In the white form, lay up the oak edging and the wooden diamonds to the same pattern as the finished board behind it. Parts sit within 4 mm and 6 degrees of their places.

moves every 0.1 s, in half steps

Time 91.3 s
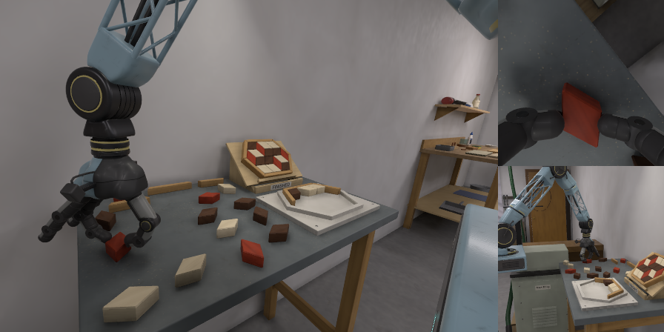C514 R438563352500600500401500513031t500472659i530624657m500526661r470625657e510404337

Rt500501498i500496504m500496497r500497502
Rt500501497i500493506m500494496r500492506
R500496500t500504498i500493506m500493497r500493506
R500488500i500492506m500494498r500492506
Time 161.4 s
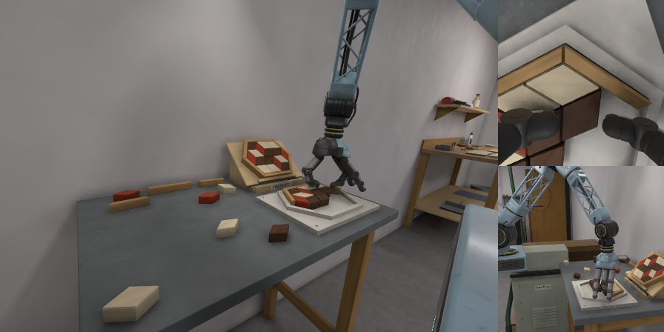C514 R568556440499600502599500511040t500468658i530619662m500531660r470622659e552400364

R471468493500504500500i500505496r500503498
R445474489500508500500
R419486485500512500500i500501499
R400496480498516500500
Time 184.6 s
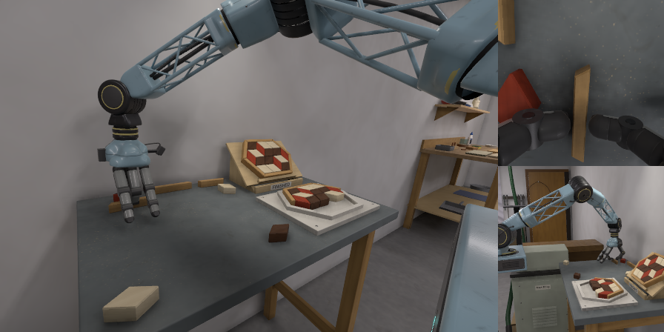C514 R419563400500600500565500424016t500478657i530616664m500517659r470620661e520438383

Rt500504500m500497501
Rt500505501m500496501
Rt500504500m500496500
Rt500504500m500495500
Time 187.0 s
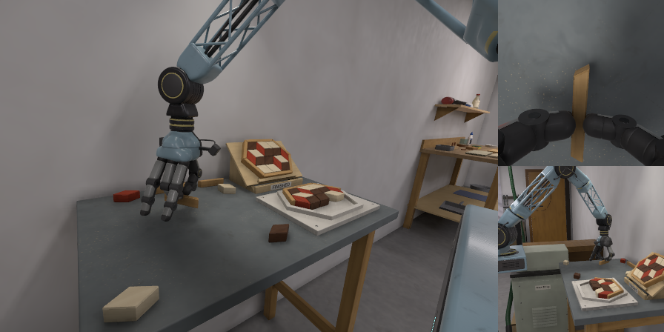C514 R458555394500600500465500406006t500483658i530602674m500512660r470599675e540407367

R515504497500510500500
hold
hold
R500500500500500498500
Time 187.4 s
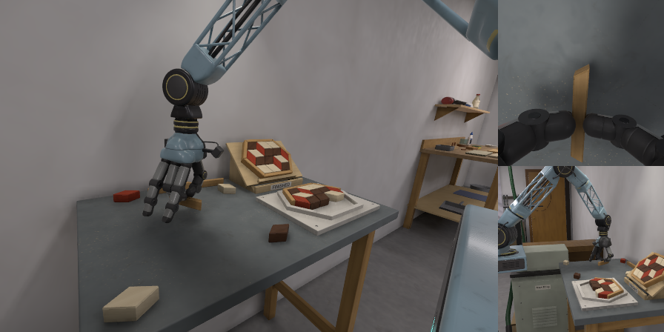C514 R460556394500600500461500408006t500483658i530602674m500512660r470599675e540406367

hold
hold
R500514500i500506496m500495498r500499500
R500528500r500500499
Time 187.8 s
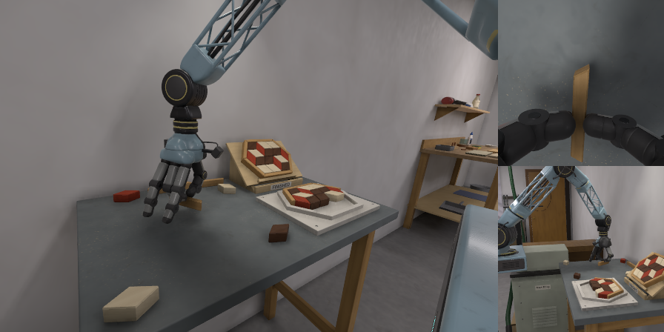C514 R460557394500600500460500408006t500483658i530602674m500512660r470599675e540407367

R498532500t500503498i500507495r500501499
R500528500i500508495m500496498
R500518500t500503499i500509494r500503498
R500510500r500504498
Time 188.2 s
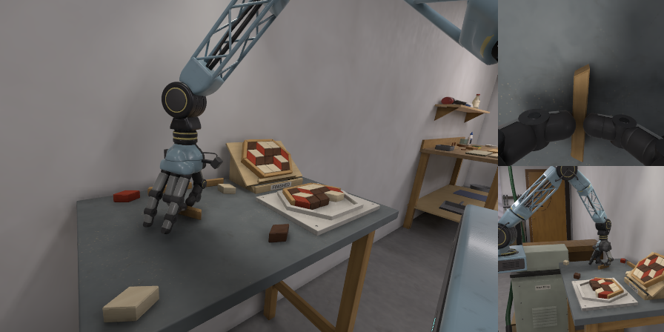C514 R460563394500600500460500408006t500483658i530608671m500512660r470600674e537410369

Rt500502499i500506496r500504498
Rr500504498
R500502500i500504497r500503498
hold
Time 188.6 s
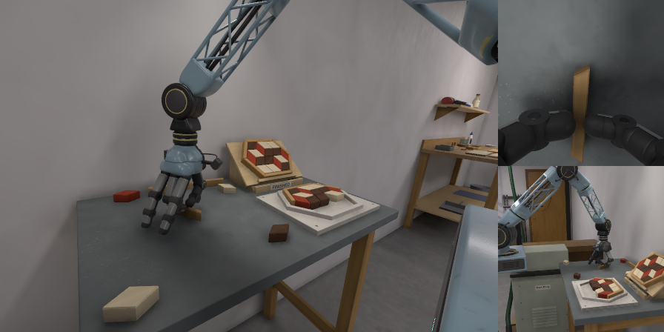C514 R460563394500600500460500408006t500483658i530613667m500512660r470604672e537410369

Rm500497499
Rt500501500m500499500r500499500
R500502500500498500500t500499500i500499501m500501500r500499501
Rr500499501
R502500500500500500500t500498500m500502500
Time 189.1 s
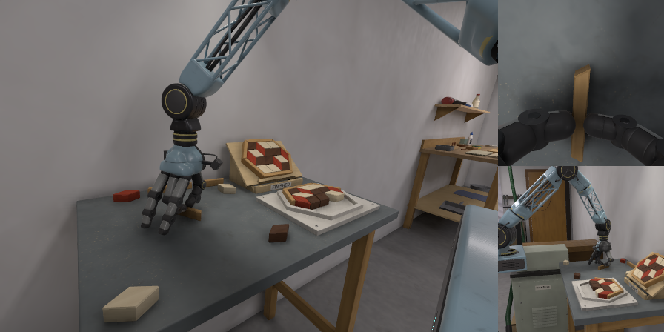C514 R460563394500600500461500408007t500482658i530614666m500513660r470605671e537410369

Rt500498500
R500500500t500496500m500504500
Rt500494500i500504497m500508500r500506496
Rt500491500i500507494m500510500r500513491
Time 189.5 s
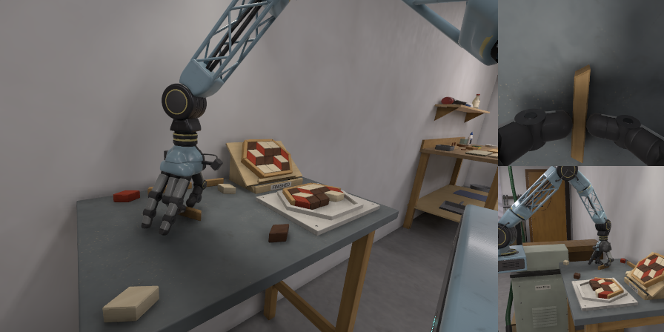C514 R460563394500600500461500408015t500479658i530613667m500517660r470605671e537410369

R500492500t500489501i500506495m500511500r500515490
R500484500500502500500t500490500i500505496m500510500r500512491
R500474500500506502500t500494500i500506495r500508494
R498466500498512501500i500505496r500505496
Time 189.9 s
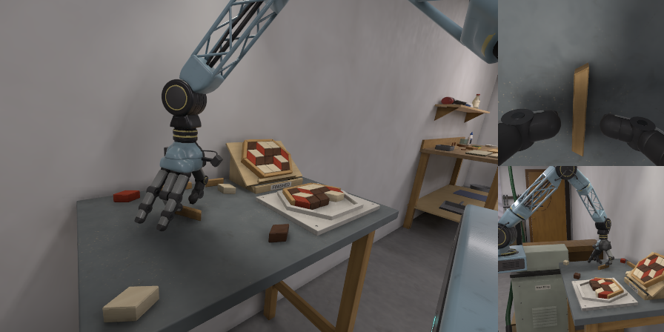C514 R460561394500600500460500408036t500469658i530617664m500528660r470620661e538408368

R494464501494526501500t500499500i500505496
R489468502492540500500i500505496r500501499
R483470502490550500500i500505496
R475470500488554499500
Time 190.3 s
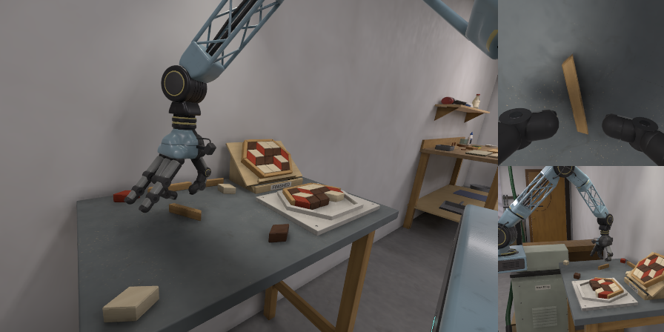C514 R458554394499600496440496420040t500467658i530622659m500530660r470624658e539406366

R468476503488556499500r500502498
R464484504488556497500i500502498
R461490501488556497500
R459496500486556497500
